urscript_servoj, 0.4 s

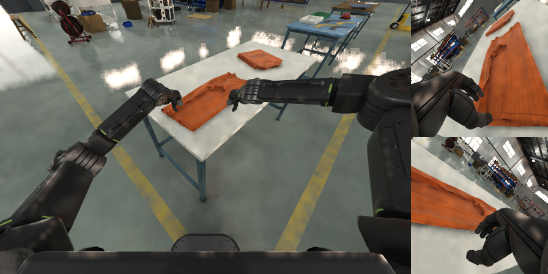R joints 105 33 -121 89 53 -39 73, 663 -129 953, 20 4 -98, 96 17 21, 32, tips 12 17 105, 18 61 105, 4 62 105, -10 62 102, -24 64 92. L joints 58 30 -51 89 33 -68 35, 663 131 952, 20 -3 -98, -96 17 -20, 32, tips 13 -17 105, 18 -61 105, 3 -61 105, -11 -62 102, -23 -64 92. Torso joints 693. Base. Head 0 50. Camera 132 -4 1359, 64 0 -77, 0 -100 0
servoj([1.8300, 0.5712, -2.1033, 1.5554, 0.9191, -0.6783, 1.2732]) # right
rq_move(153) # right
set_thumb([0.012, 0.017, 0.105]) # right
set_index([0.018, 0.061, 0.105]) # right
set_middle([0.004, 0.062, 0.105]) # right
set_ring([-0.010, 0.062, 0.102]) # right
set_little([-0.024, 0.064, 0.092]) # right
servoj([1.0192, 0.5298, -0.8863, 1.5595, 0.5826, -1.1923, 0.6152]) # left
rq_move(154) # left
set_thumb([0.013, -0.017, 0.105]) # left
set_index([0.018, -0.061, 0.105]) # left
set_middle([0.003, -0.061, 0.105]) # left
set_ring([-0.011, -0.062, 0.102]) # left
set_little([-0.023, -0.064, 0.092]) # left
set_torso([0.693])
set_base([0.000, 0.000, 0.0000])
set_head([0.0009, 0.8717])

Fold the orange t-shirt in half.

servoj([1.8297, 0.5681, -2.1032, 1.5531, 0.9205, -0.6796, 1.2729]) # right
rq_move(152) # right
set_index([0.017, 0.062, 0.105]) # right
servoj([1.0184, 0.5309, -0.8854, 1.5579, 0.5846, -1.1898, 0.6136]) # left
rq_move(155) # left
set_thumb([0.012, -0.017, 0.104]) # left
set_index([0.017, -0.061, 0.105]) # left
set_middle([0.003, -0.062, 0.105]) # left
set_base([-0.004, 0.065, -0.0705])
